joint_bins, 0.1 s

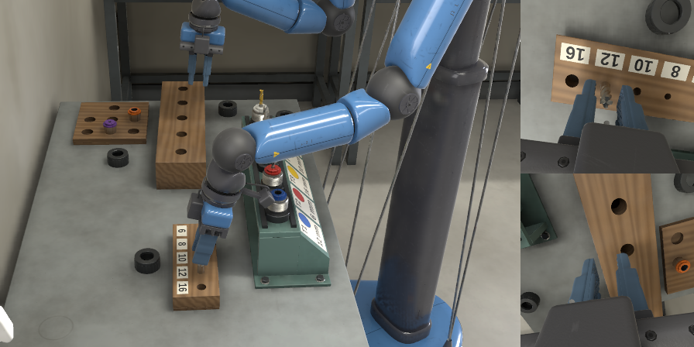R joints 10 -10 125 0 -109 -72, 378 -268 197, 10 -2 -99, 87 -48 10, 22. L joints -3 16 72 5 -75 -22, 585 165 81, 23 -10 -97, -42 -91 0, 25. Torso joints 837. Base. Camera 1051 1127 947, -44 -72 -54, -87 50 4

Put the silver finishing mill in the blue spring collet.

128 128 128 128 128 128 59 128 129 125 128 131 128 68 128 128 128 128
